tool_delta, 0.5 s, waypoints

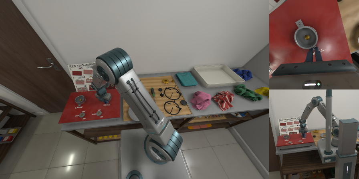R -244 669 401, 0 100 -1, 96 0 -29, 8. Base. Camera 760, 0 78 63, 100 0 0

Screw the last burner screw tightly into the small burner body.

R499499500501500511515
